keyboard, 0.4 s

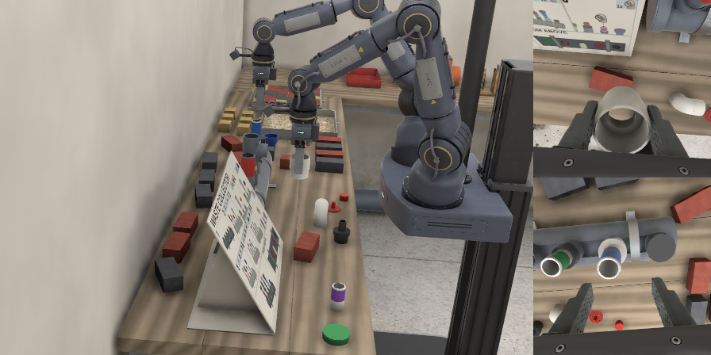R 7 565 1962, 0 100 0, 7 0 100, 62. L 112 614 1572, 0 100 0, 7 0 100, 51. Base. Camera 859, 2 38 92, 100 -5 0

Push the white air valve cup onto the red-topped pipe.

R> d12 f47 w101 z5 L> a76 r36 w59 x10
